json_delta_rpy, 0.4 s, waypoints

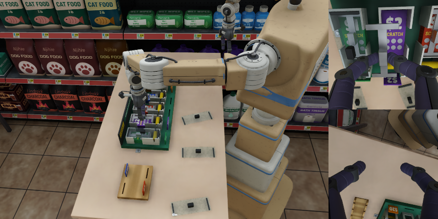R 326 -189 177, 0 0 -100, -70 71 0, 54, tips 0 -36 146, 0 35 146. L 445 353 111, -2 0 -100, 51 -86 -1, 7, tips 0 12 145, 0 -11 146. Base. Camera -189 956 1051, 44 -53 -72, -80 -59 -6

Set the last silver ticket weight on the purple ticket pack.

{"right": {"position": {"x": -0.3, "y": -0.5, "z": 0.0}, "rotation": {"roll": 0.0, "pitch": 0.1, "yaw": 0.0}, "thumb": {"thumb_x": 0.0, "thumb_y": 0.5, "thumb_z": -0.1}, "index": {"index_x": 0.0, "index_y": 0.8, "index_z": 0.1}}, "left": {"position": {"x": 25.3, "y": -13.0, "z": -22.8}, "rotation": {"roll": 0.3, "pitch": -0.5, "yaw": -0.3}, "grip": 0.00, "thumb": {"thumb_x": 0.0, "thumb_y": -18.5, "thumb_z": -10.0}, "index": {"index_x": 0.0, "index_y": 29.3, "index_z": -17.3}}}
